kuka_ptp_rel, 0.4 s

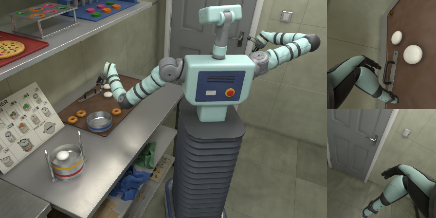R joints 103 103 -105 123 -133 63 -98, 458 -383 1168, 22 27 -94, 77 -63 0, 81, tips 13 -10 103, 18 89 104, 3 90 105. L joints 3 44 24 90 43 -83 19, 384 650 970, -14 38 -92, -94 -35 0, 51, tips 13 4 104, 13 -83 105, 6 -37 62. Torso joints 360. Base. Camera -1177 403 1884, 81 -10 -57, -9 -99 4

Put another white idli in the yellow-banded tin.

R: PTP_REL {A1 0.04, A2 0.09, A3 0.02, A4 0.09, A5 0.00, A6 0.05, A7 -0.03}
L: PTP_REL {A1 13.56, A2 0.90, A3 -13.08, A4 -14.41, A5 -7.23, A6 12.57, A7 -11.35}
L: GRIP(50.9)
